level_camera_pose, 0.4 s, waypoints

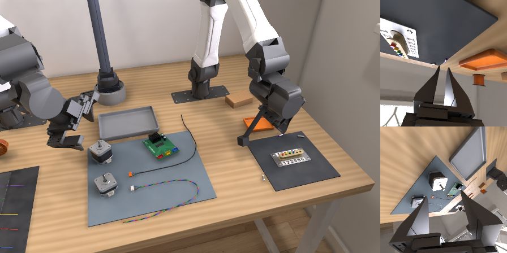R -256 465 537, 53 81 27, 19 -42 89, 75. L 254 528 630, 62 73 29, -44 1 90, 18. Camera 1362, 0 64 77, 100 0 0
R436616384553581527519458589075 L564632408562573529456501590018

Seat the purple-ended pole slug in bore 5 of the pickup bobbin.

L563633408566569531457500590018
